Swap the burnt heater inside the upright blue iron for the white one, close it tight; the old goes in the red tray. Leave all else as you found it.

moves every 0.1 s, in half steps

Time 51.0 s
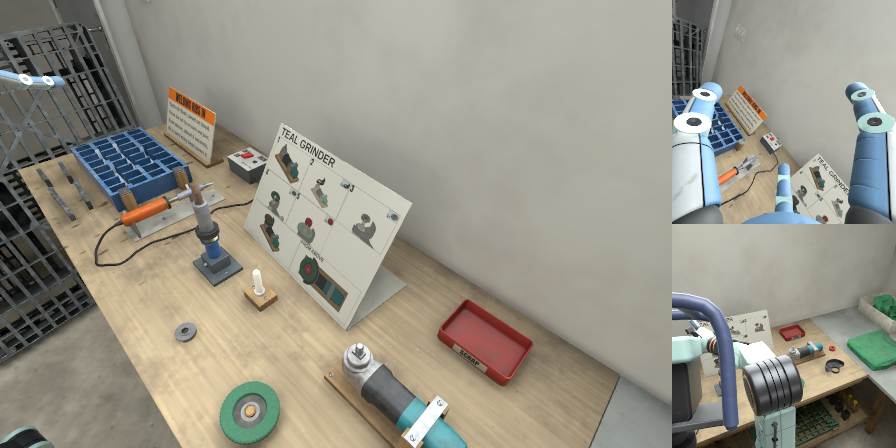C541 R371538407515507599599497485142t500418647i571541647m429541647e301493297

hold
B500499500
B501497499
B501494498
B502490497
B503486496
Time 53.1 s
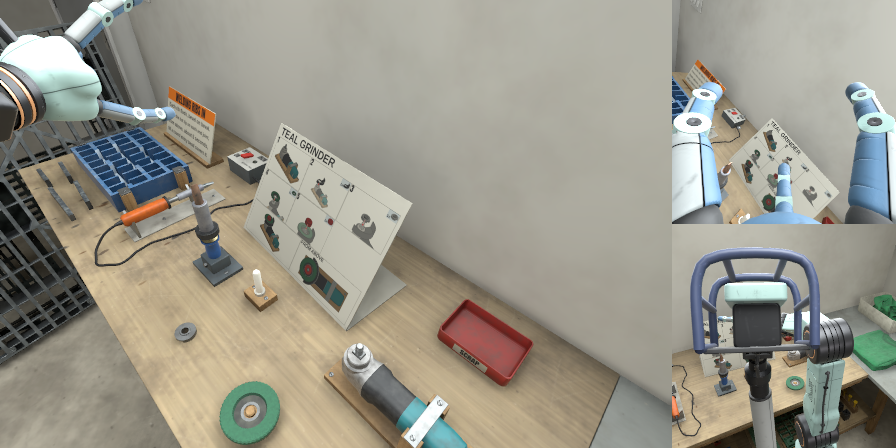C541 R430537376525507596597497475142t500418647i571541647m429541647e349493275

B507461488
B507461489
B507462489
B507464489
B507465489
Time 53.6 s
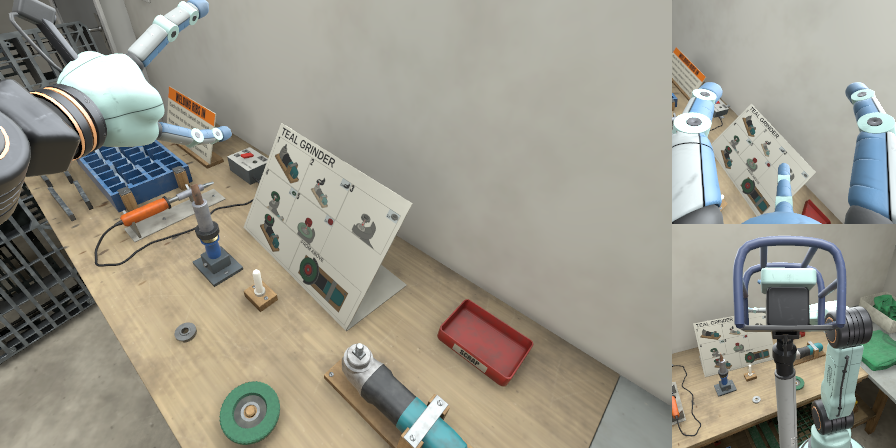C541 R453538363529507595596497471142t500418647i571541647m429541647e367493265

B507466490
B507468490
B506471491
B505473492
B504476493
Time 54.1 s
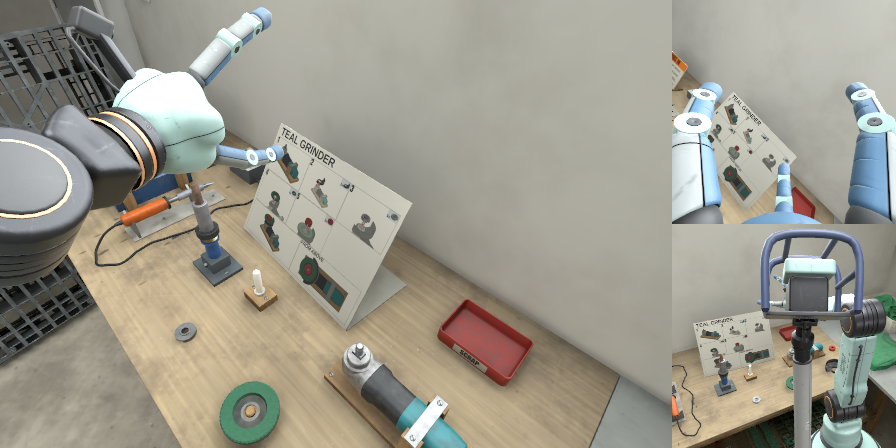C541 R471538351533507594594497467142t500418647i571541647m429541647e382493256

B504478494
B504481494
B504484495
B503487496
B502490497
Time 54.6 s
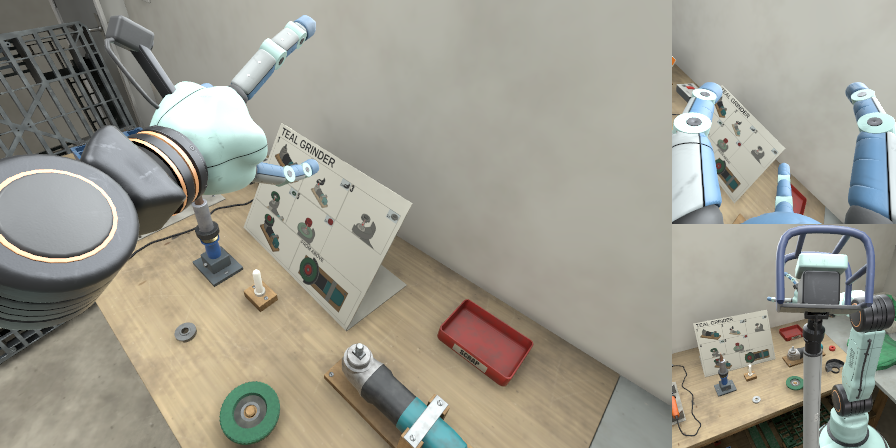C541 R481538344535507593594497465142t500418647i571541647m429541647e390493251

B501494498
B500497499
hold
hold
hold
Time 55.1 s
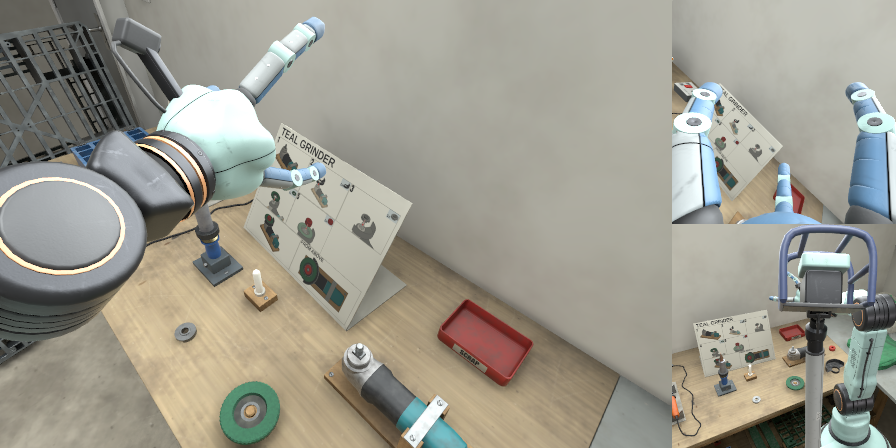C541 R482538342535507593594497465142t500418647i571541647m429541647e391493249

hold
R493508505497496502500t500508500i493496500m507496500
R484518512492488506500t500512500i490494500m510494500
R469532522485480513500t500511500i490494500m510495500
R454546528478472518500t500509499i491495499m509495499
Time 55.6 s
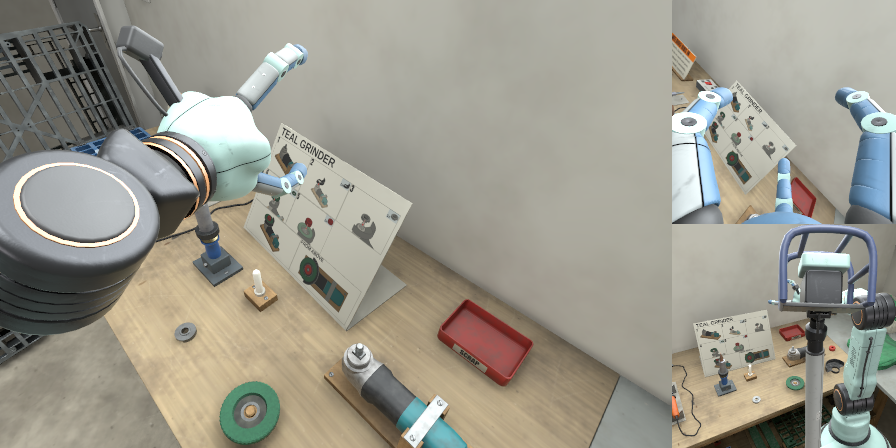C541 R477543346524517596597501476124t500430647i560535647m440535647e393493250

R441560528470468519500t500506500i491495500m509495500
R434568525464464521500t500505500i490495500m509494500
R426570521458464520500t500505500i490494500m510494500
R426572516456466517500t500507500i490494500m510494500
R424572510453466514500t500508500i490494500m510494500
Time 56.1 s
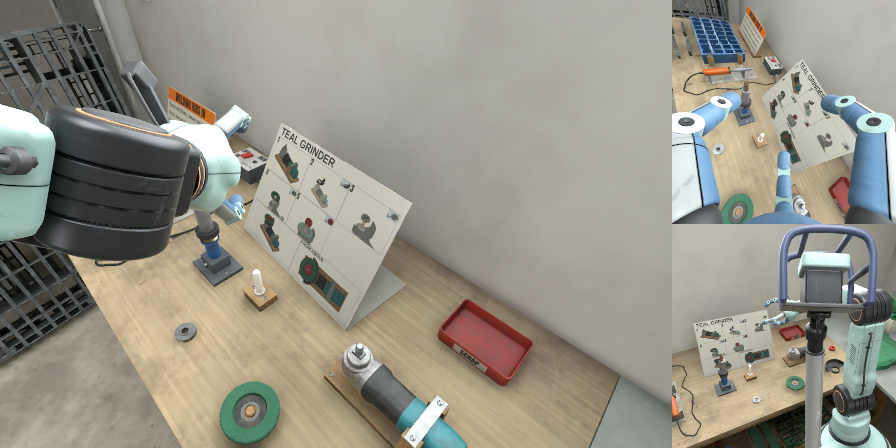C541 R457562351489551585599515503095t500440647i546526647m454526647e399493252

R424574508451466511500t500508500i496498500m504498500
R425576505449470505500t500508500i496498500m504498500
R426578504447472498500t500508500
R431580503447472488500t500500499i494497499m506497499
R433586506447470481500t500512498i480488495m520488495
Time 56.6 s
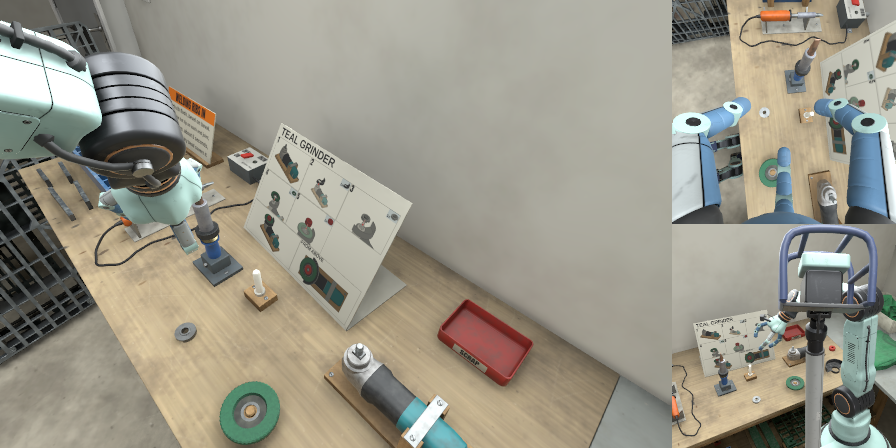C541 R437585351473584546596519521078t500449646i539523646m461523646e406494258

R440588516450472472500t500505499i494497499m506497499
R445590527456472463500t500503501i505503501m495503501
R454586543469474456500t500497501
R461584555479474454500
R465578567490474455500
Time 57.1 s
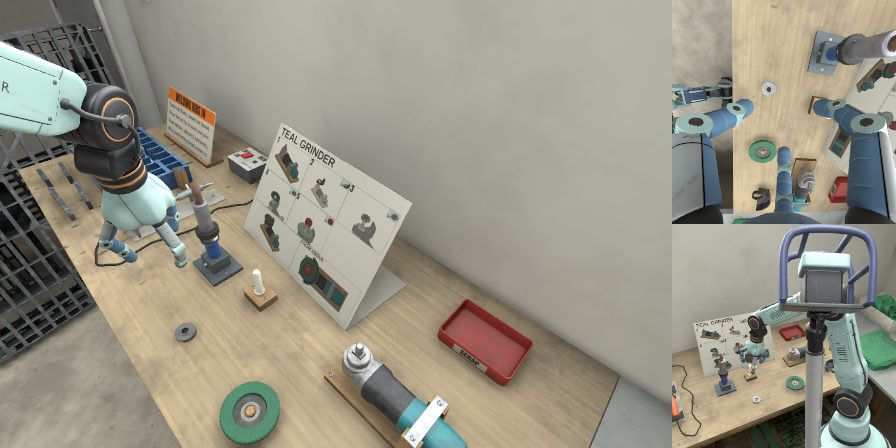C541 R425609361501599513590493543077t500453647i540523647m460523647e410500278

R469572577498476460500
R469566581505476462500
R469560581511476467500
R470552575515476472500
R473546566514480478500
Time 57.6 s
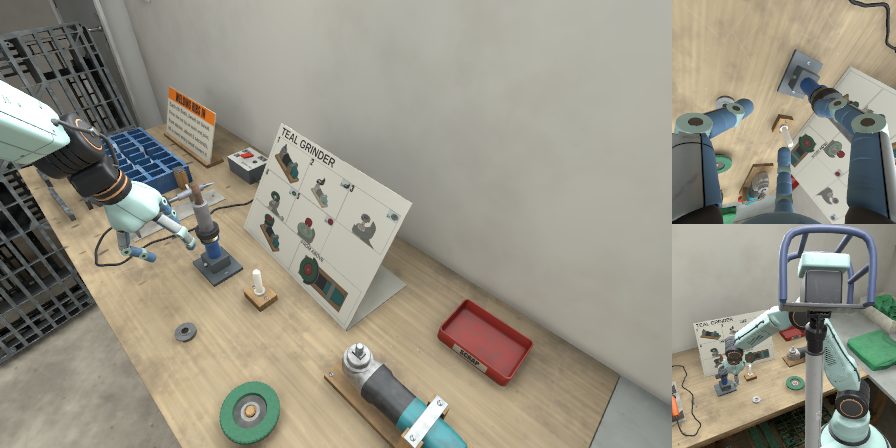C541 R416625383528593522572464559078t500453646i540524647m459524647e404510300

R479530547512486486500
R488518528510490493500
R497508512
R501502502502498499500
hold
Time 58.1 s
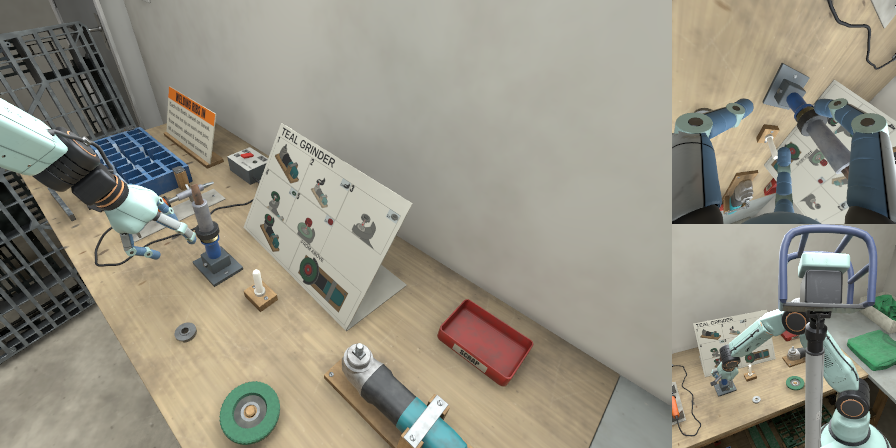C541 R414629389531591529566458562078t500453646i540524647m459524647e402514305

hold
hold
hold
R505502507500508500500
R510506515500516500500
R510508525500528500500
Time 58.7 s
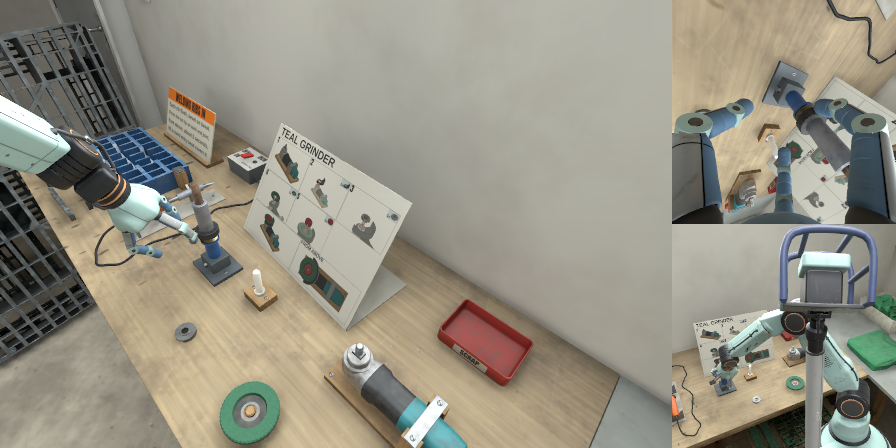C541 R415629390532591527570458558078t500453646i540524647m459524647e402516307

R507508530500538500500
R506510535500550500500
R512512538500558500500
R521512536500564500500
R525512531500566500500
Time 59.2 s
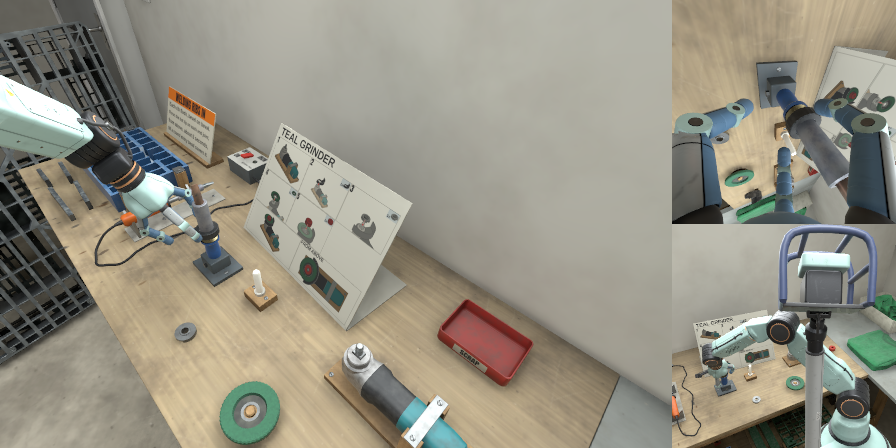C541 R419632399541591509589458519078t500453646i540524647m459524647e400528320

R525512524500568500500
R526510519500568500500t500504500i497498500m503498500
R524508513500564500500t500509499i489493498m511493498
R520506508500560497500t500504500i496497500m504498500
R512504506500552497500m502499500
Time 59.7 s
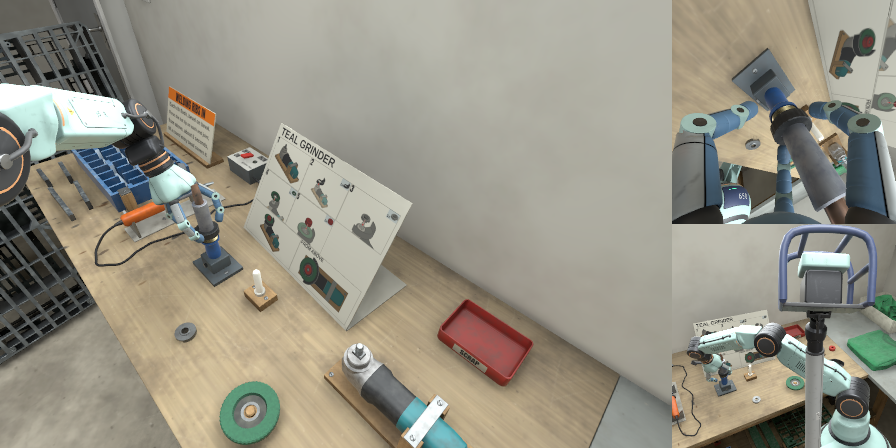C541 R425634402539591483583458464063t500459646i534519646m466519646e401547331

R506502505500544500500t500510499i489494498m511494498
R505500504500532500500t500504500i497499500m503498500
R504500502500520500500t500509500i493496500m507496500
R501500502500508500500t500510501i502501501m498501501
R500502500500502500500t500511500
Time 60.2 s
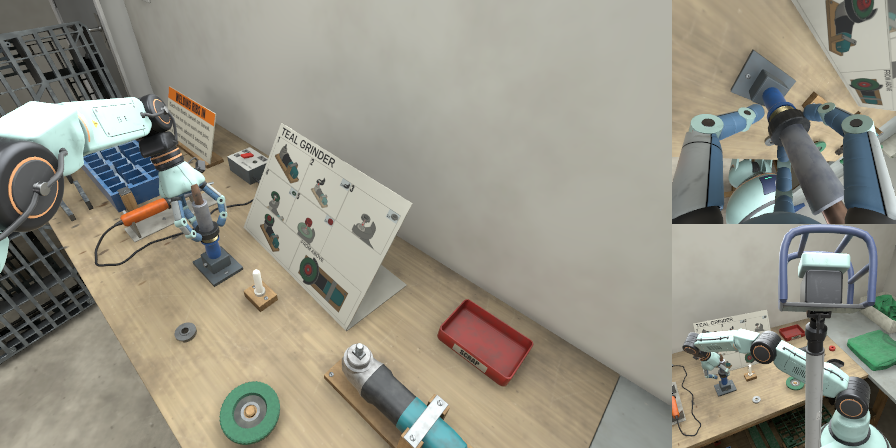C541 R426634403533591474571458443052t500468646i529517646m468518647e402557335

Rt500504498i491495497m510494497
Rt500514493i474485489m527484489
Rt500524487i462478478m539478478
Rt500526486i459477473m543477473
hold
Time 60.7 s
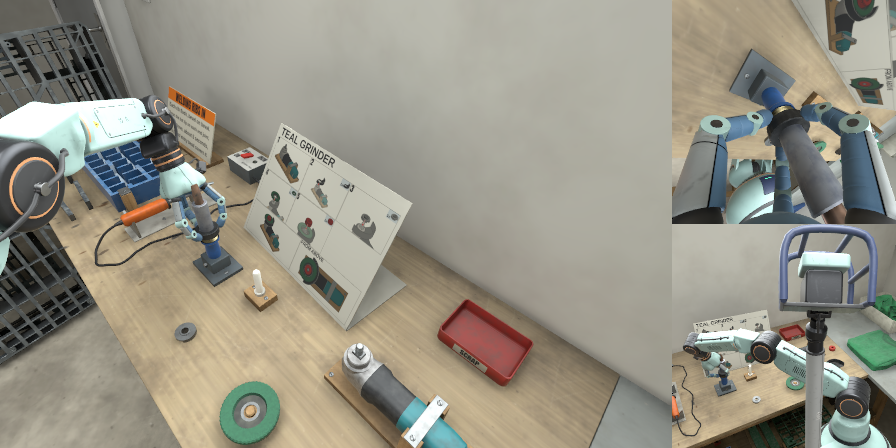C541 R427635402533591473571458443041t500477644i527514645m470514646e403557335

Rt500525486i459479473
hold
Rm542480473
hold
hold
R500500500500500500500
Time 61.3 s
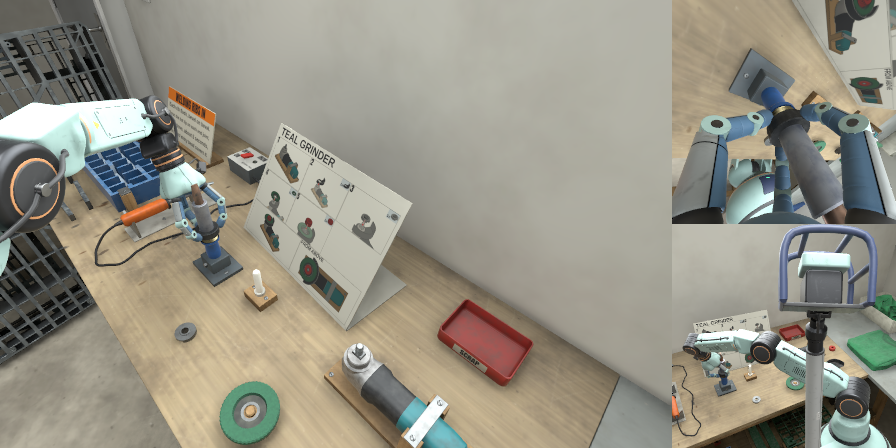C541 R427635402533590473570457444041t500477644i527513645m471514646e402557335

hold
hold
Ri458481473m542482474
R500500500500500500500
hold
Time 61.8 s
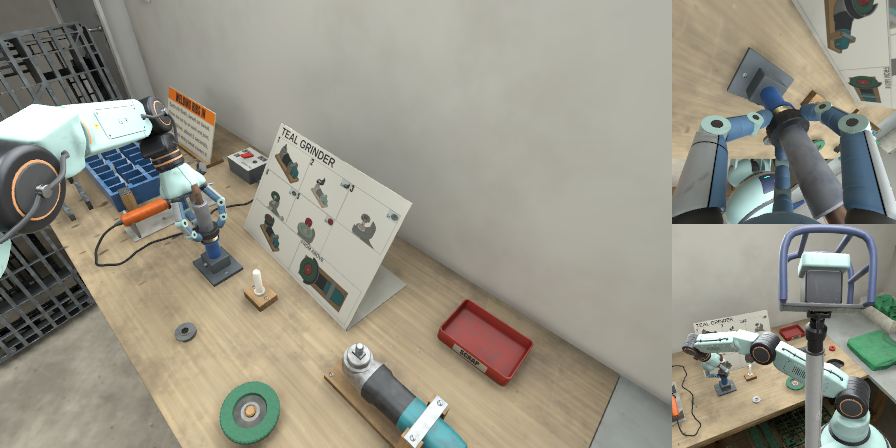C541 R427635402535590472570455444041t500477644i527513645m471513645e402558335

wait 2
Rt500518491i469486484m532486485
Rt500505498i490495497m510496497
Rt500499500i501500500m499500500
Rt500497500i502502500m497502500
Rt500494500i504503500m496503500
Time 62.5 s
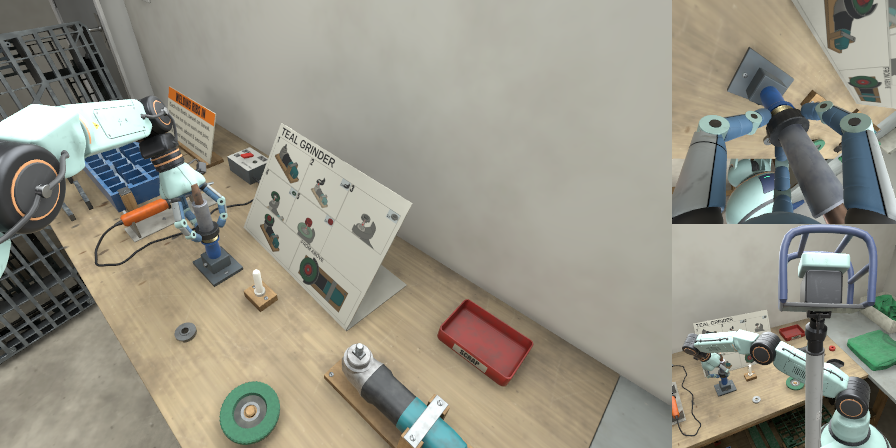C541 R427635402534590472570456444046t500475645i530514646m469514646e402558335

Rt500489501i505505500m495505500
Rt500489502i504505501m497505501
Ri501503501m501502501
Rt500497501
Rm502500500
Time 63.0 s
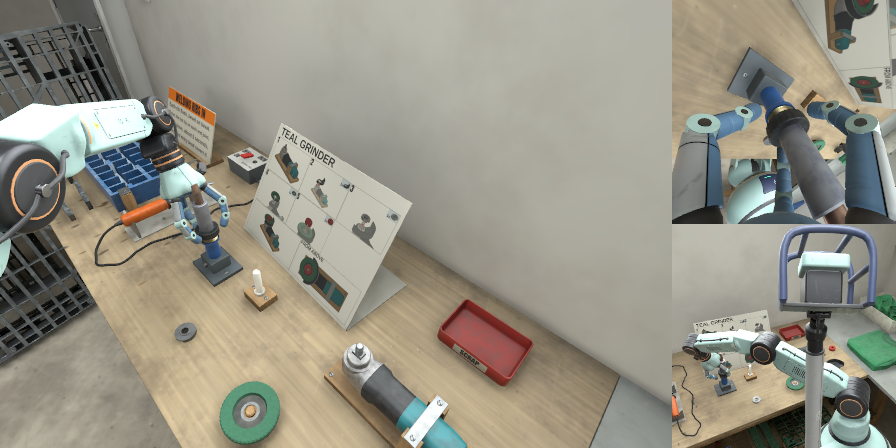C541 R427635402534590472570456444060t500463646i533519647m467519647e402558335

hold
hold
R496496501501500502500
R491492501502500503500
hold
hold
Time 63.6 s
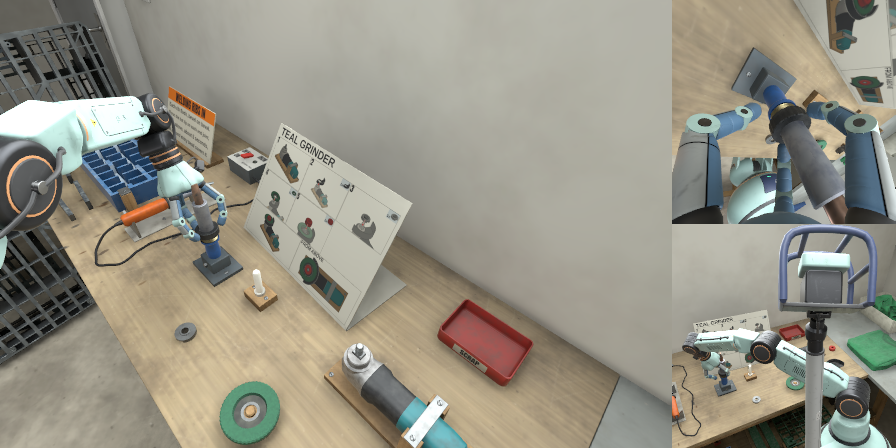C541 R426634402533591473571458443060t500462646i533519647m467519647e402556335

hold
R500500500t500511500i489494500m510494500
hold
Rt500511500i496498500m510494500
Rt500503498i489495496m509495496
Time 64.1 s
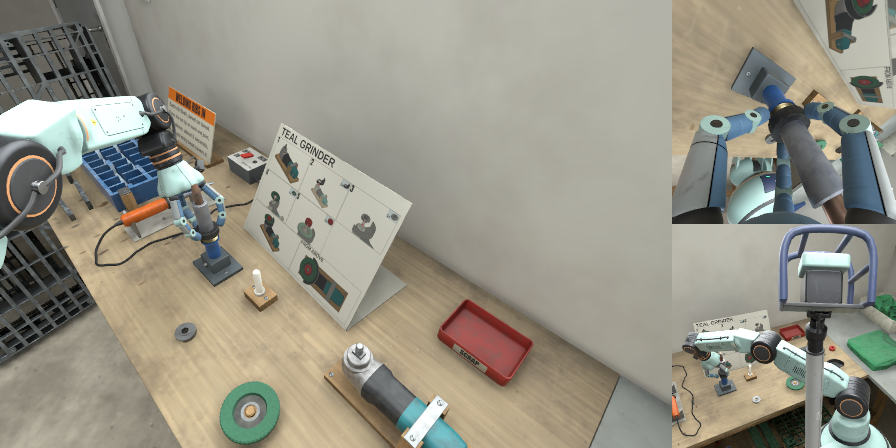C541 R426633402533591473571458443046t500474646i531517648m472515648e402556335

Rt500512493i475487488m523488488
Rt500523487i461479476m536480476
Rt500524486i458478472m539479473
Rt500522488
hold
Rm539481474
hold
R497498502502498499500
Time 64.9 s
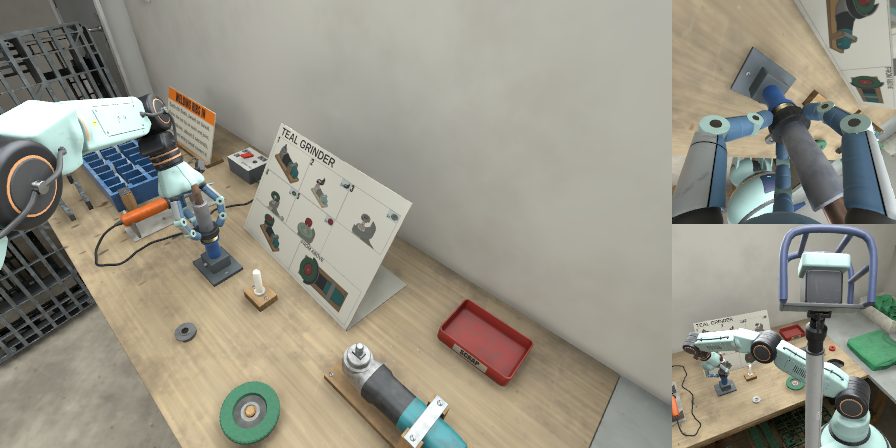C541 R426634402533591473571458443041t500478643i529515646m473513646e402556335

R497498502502494499500
R496498501500490500500
R496498501500482500500
R494498499500474500500
R493498497500468500500m540484475
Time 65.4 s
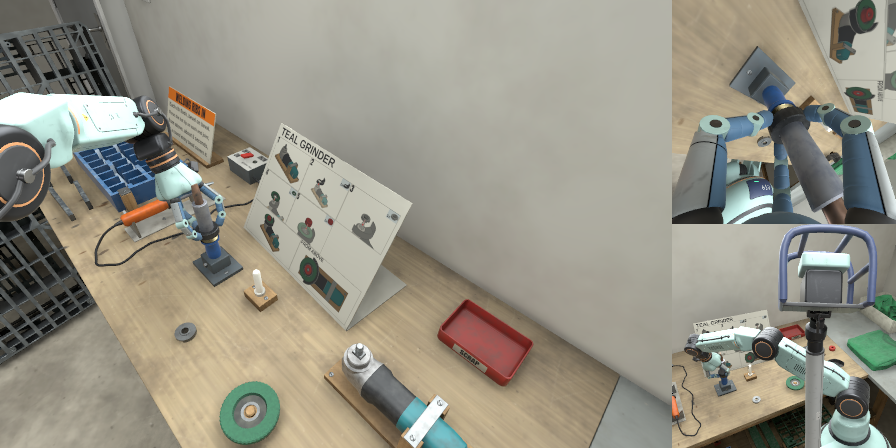C541 R426634402536591479579458455041t500478643i528518646m472511645e402551333

R492498496502460499500
R493498493502450499500t500520490i461475473m541486475
R493498490502442499500
R493498490500436500500
R495498489500428500500
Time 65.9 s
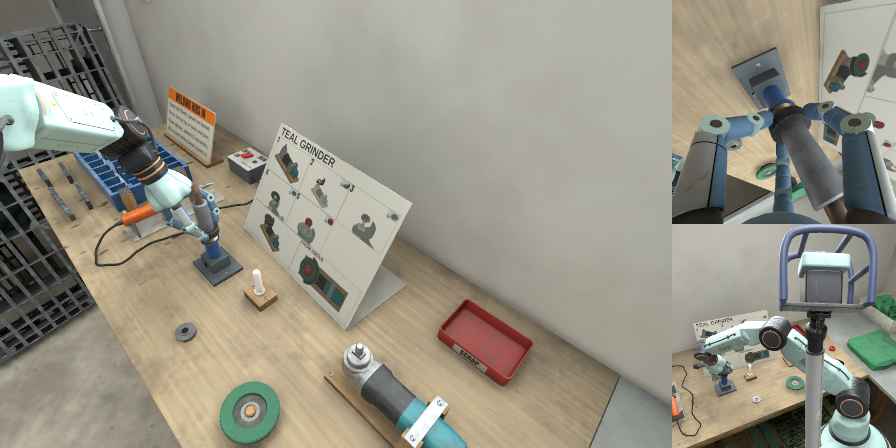C541 R425634400542591499591458498041t500478642i530515646m473514645e401537326

R496498488502422499500
R498498487500416497500
R500498486499412498500
R502498486500408500500
R505498487500408500500t500519491i458478473m540484475
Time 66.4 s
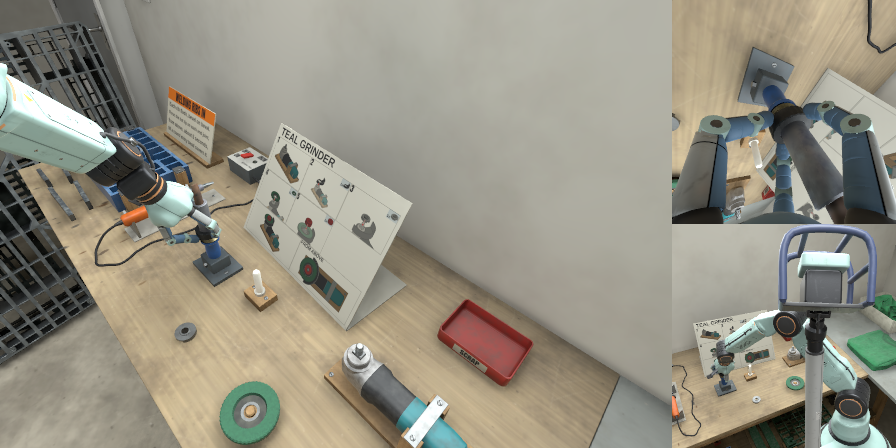C541 R426634399530591530565458563041t500479642i530516646m474514645e406522314

R506496488499416498500
R505498489499428498500
R505498489500438500500
R506498491500440500500
R507498493499444498500t500517491i458477472m541483473
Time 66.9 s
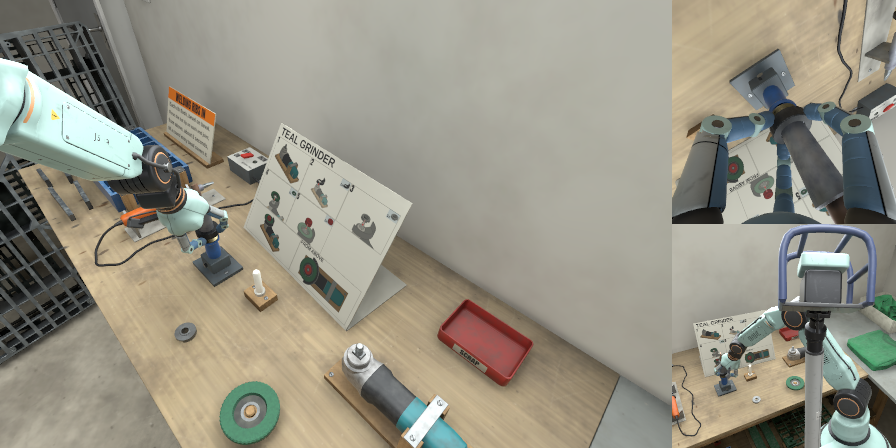C541 R428634398507591541516458589041t500480643i530516647m473515646e413518308

R507498493499446498500
R507498493500444500500
R508498494500436500500
R511496495502428499500
R512496499502420499500
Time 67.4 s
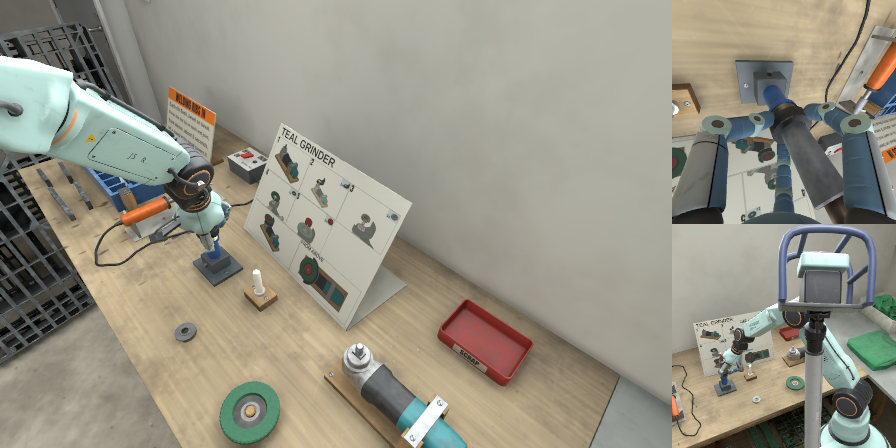C541 R429634398484591539464458583041t500480643i530517647m473515646e420521308

R513496501500414500500
R511496502500408500500
R512496503501406502500
R511498505503408500500t500516492i458478471m542484473
R509496506502410499500
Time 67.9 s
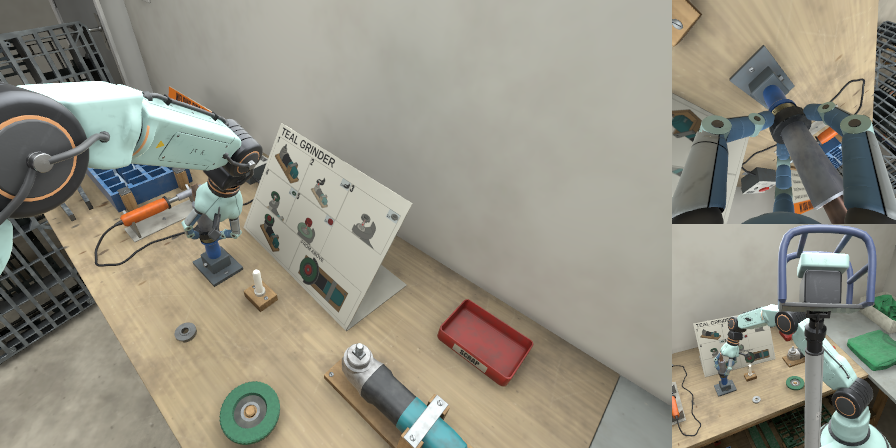C541 R431634400460591514414458530041t500479643i529517647m473515646e427535317

R507496507500416500500
R506498505500422500500i460478473m541483473
R505498504501440502500t500508497i478489491m521491491
R506498501501460502500t500499500i500500501m500500501
R506498498500478500500t500498500i502501500m498501500
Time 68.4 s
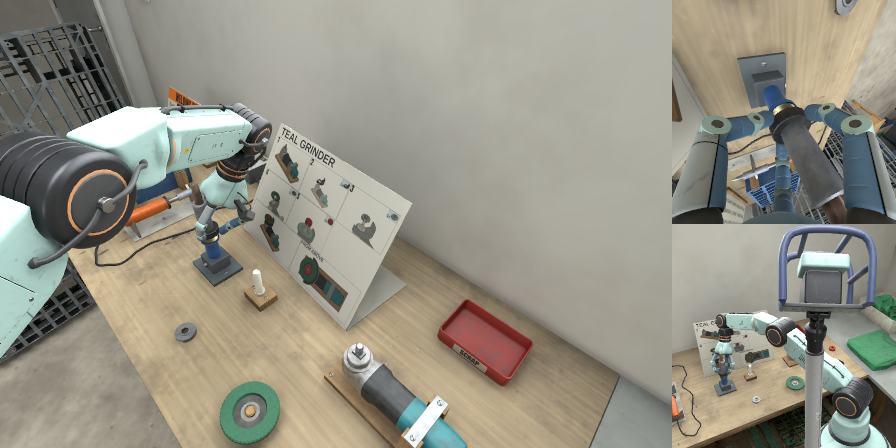C541 R431633401459591491411458482044t500478643i530519647m470515647e428554327

R503498498500490500500t500496500i504501500m498502500
Rt500487502i508503499m495505499
R502500499t500486502i506503499m495505499
Rt500487503i502501500m495506500
R500500500m499502500
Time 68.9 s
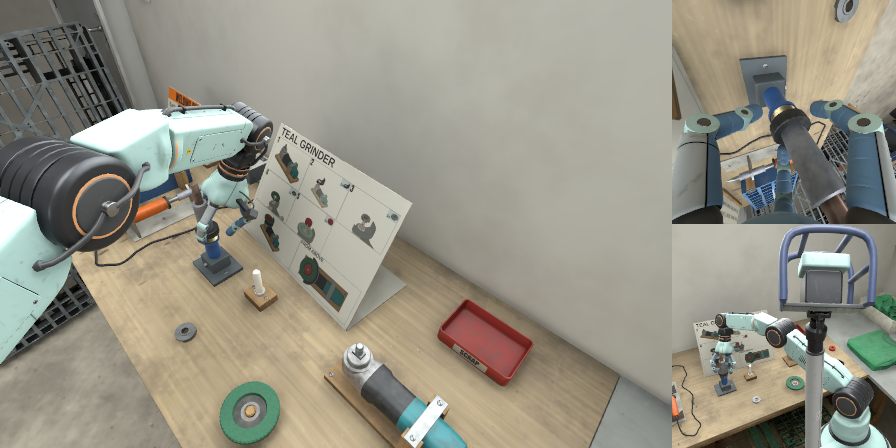C541 R431633401459591490412458479065t500463646i536521647m463521646e428555328

R499500498500508500500t500496501m501500500
R499500498500520500500i499500500
R499498496500540500500m501499500
R500500493500558500500t500499500
R501498487500574500500
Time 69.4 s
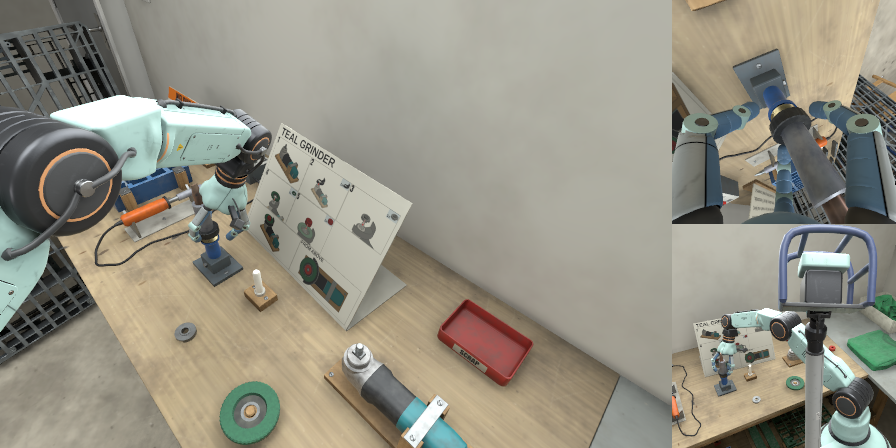C541 R431634400458591505410458511065t500460646i535520647m465521646e428546323

R500498486500584500500
R495498486500588500500
R492500489500592500500
R490500490500590500500
R490500490500588500500
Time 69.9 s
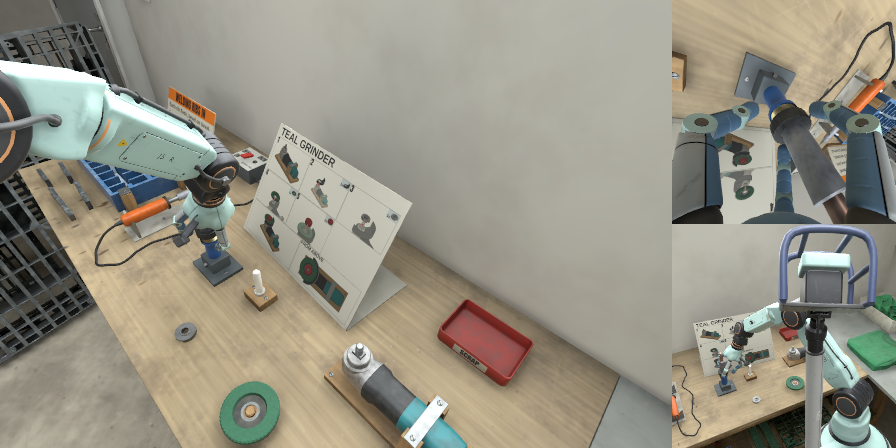C541 R430633398475591534448458574065t500460646i535520647m465520646e424526311

R490500493500582500500
R488500497500576500500
R489500498500570500500
R490500500500562500500
R491500501500556500500
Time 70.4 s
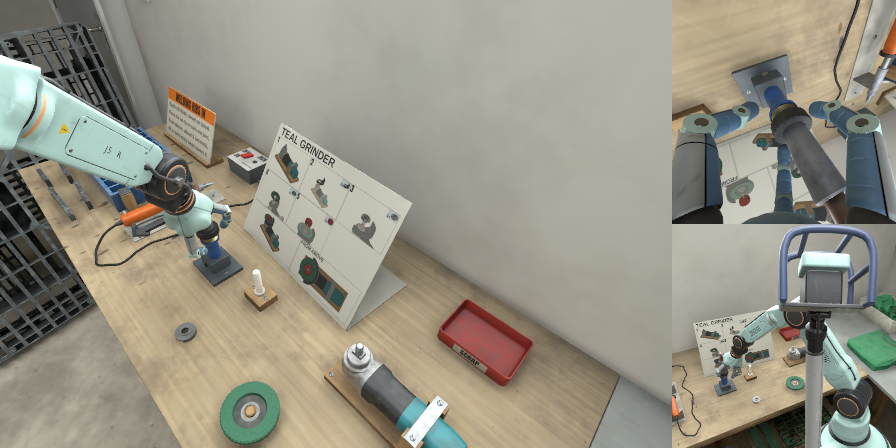C541 R428633397501590543503457590065t500460646i535520647m465520646e416518307

R491500501498554501500
R491500501498556501500
R492500503500558500500
R493500505500560500500
R492500506500570500500
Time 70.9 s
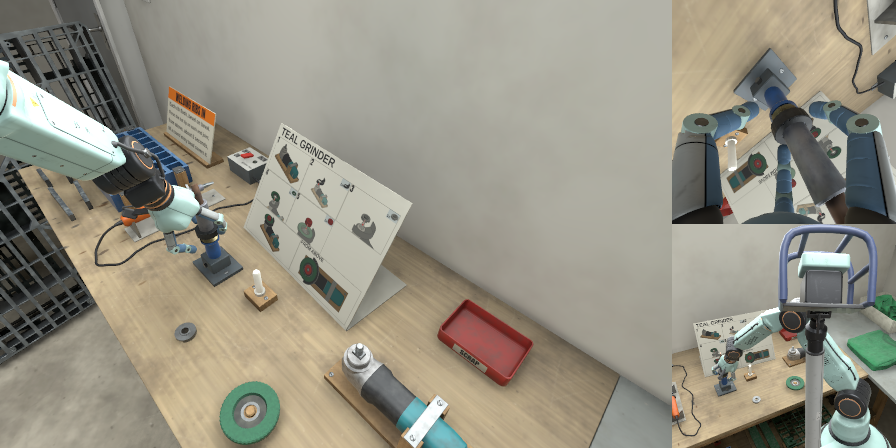C541 R426633398522591535549458576065t500460646i535520647m465520646e410519309

R491500509500584500500
R491500511500590500500
R492500513500590500500
R495500513500592500500
R497500512500590500500
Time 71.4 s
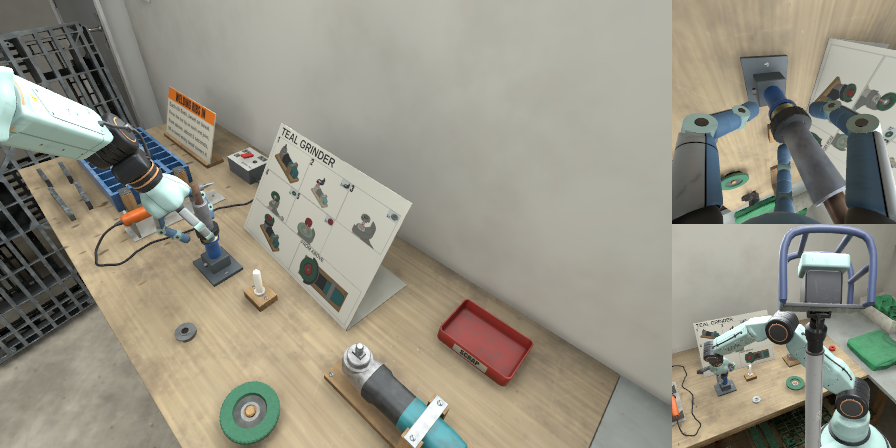C541 R425633400541591507590458515065t500460646i535520647m465520646e402529320

R499502513500590500500
R500502514499590498500t500504500i496497499m504498500
R504502512499582498500t500511500i489494499m510494500
R504500509500570500500t500511500i490494500m510494500
R505500507500550500500t500501500i497499500m502499500
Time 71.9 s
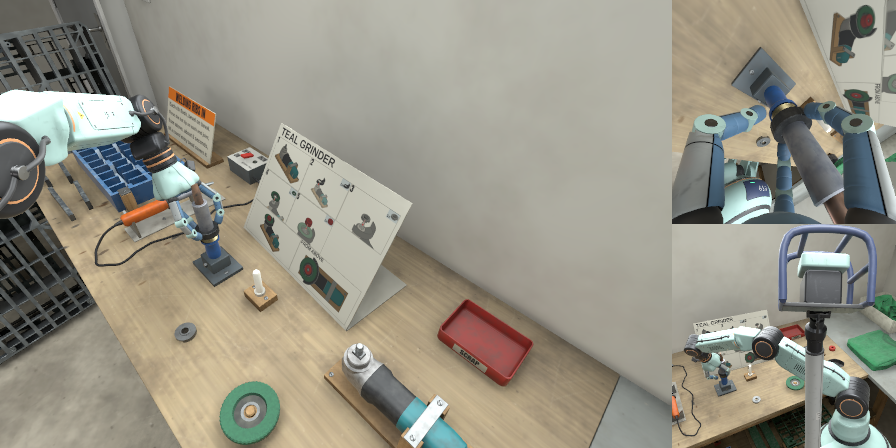C541 R425633402535591477576458451051t500470646i531516647m470517647e401550332

R502500503500532500500t500506497i485493495m513493495
R501500502500516500500t500518492i471485485m527484486
Rt500528486i460479475m538478476
R497500500500492500500t500521489m537480476
R494500499500478500500t500517491
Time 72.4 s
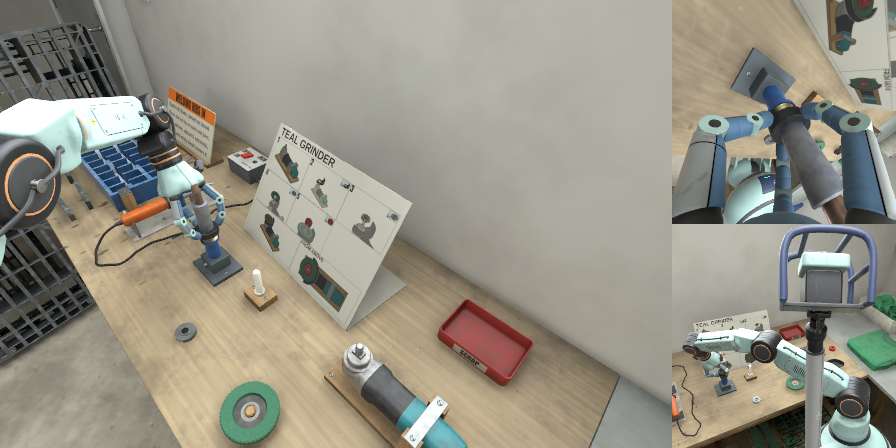C541 R426634402534591475573458446041t500478642i529512645m472514645e402555334

R492498496500458500500i462483477
R493498493500440500500
R493498490502424499500
R493498487502412499500
R494498485500408500500
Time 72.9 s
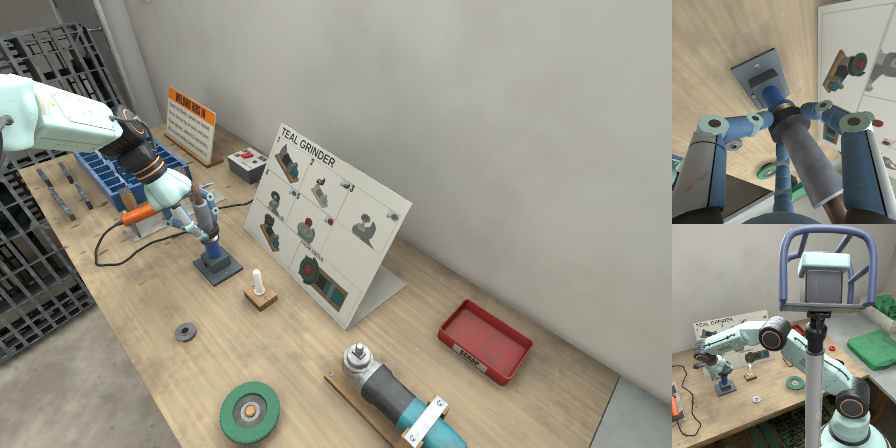C541 R425633401543590500590457499041t500478642i529512645m472514645e401537326

R497498485498406501500
R500498486500408500500
R501498484500406500500t500516492i461484477m537482477
R504498485500406500500
R505498487499408498500
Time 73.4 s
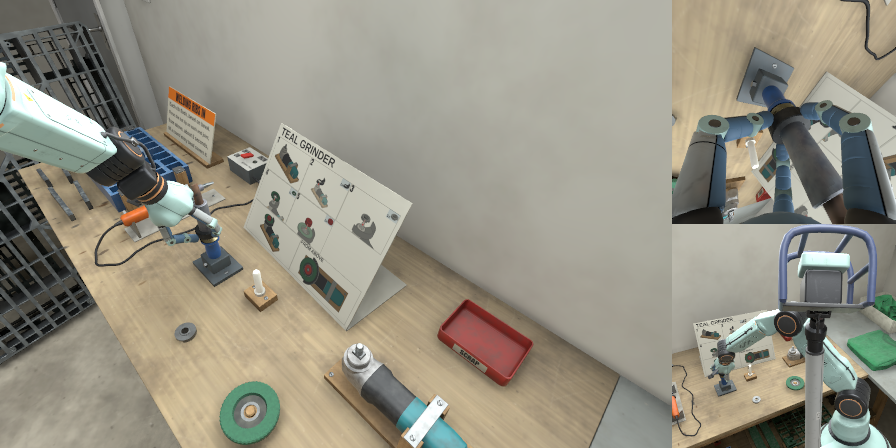C541 R426633399528591531561458567041t500478642i529512645m472515645e406522313

R505498487499418498500
R505498489500432500500
R506498491500438500500i461484476m538482476
R506498491500440500500
R507498493502444499500
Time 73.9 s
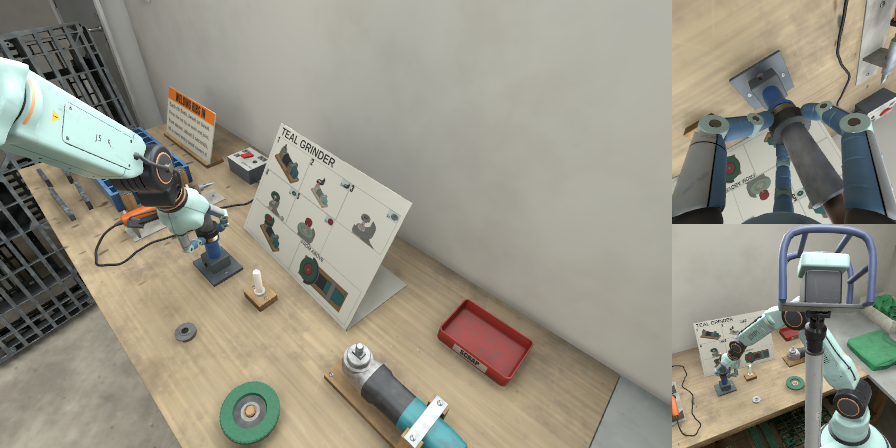C541 R427633398506591541513458590041t500479642i529513645m472515645e413518308

R509498491502444499500
R510498493500440497500
R511498495500432500500t500515493
R512498496500424500500
R513498501502416499500m539483476
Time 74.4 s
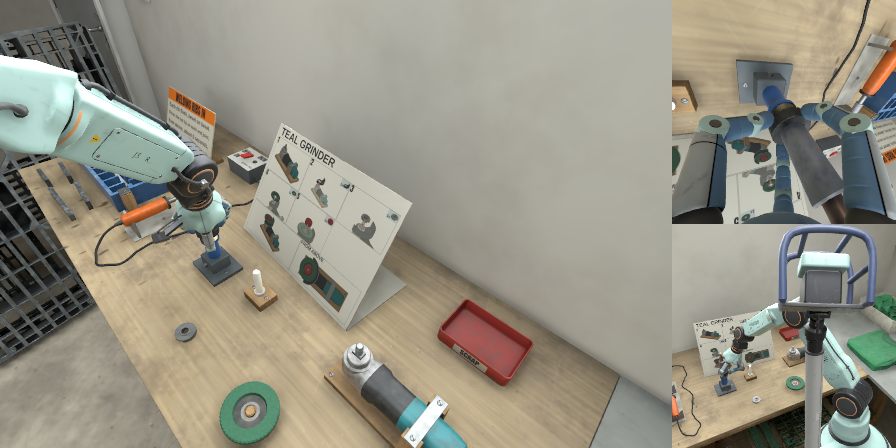C541 R429633398481591537459458581041t500479642i529513645m471515645e420522309

R514498502502412499500
R513498505502410499500i461484476
R512498506502408499500
R510498507503408500500
R509498509503408500500
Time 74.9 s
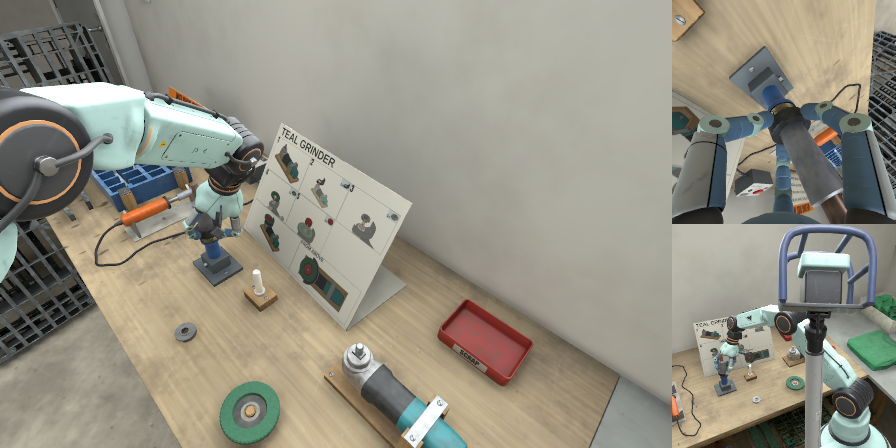C541 R430633400459591511413458525041t500479642i529513645m471515645e427537318

R507498510502416499500
R504498509502428499500t500512495i470486484m531486484
R505498507502448499500t500504498i488496496m512495496
R505498504501466502500t500499500i501501500m499500500
R503498500501482502500t500497500i502502500m498501500
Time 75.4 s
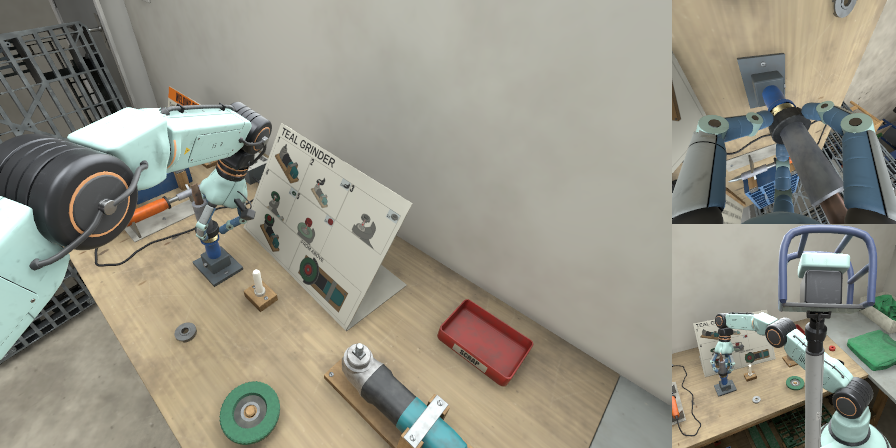C541 R431633401458590491412457481045t500477642i530515646m469516646e428555328

Rt500495500i504502500m497502500
Rt500487503i506504500m495505500
Rt500487503i504505500m494506500
Rt500489503m497504500
R502500499500504500500t500494502i500502501m500501501
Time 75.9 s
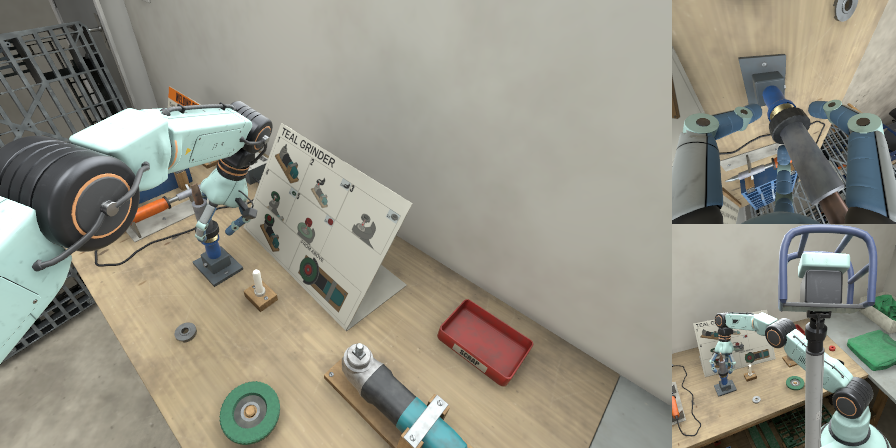C541 R431633401459590490412457480064t500463645i535520646m464521646e428555328

R502500499500512500500
R500500497500526500500t500498501
R501500494502548499500m501499500
R500500490500566500500
R500498486500578500500
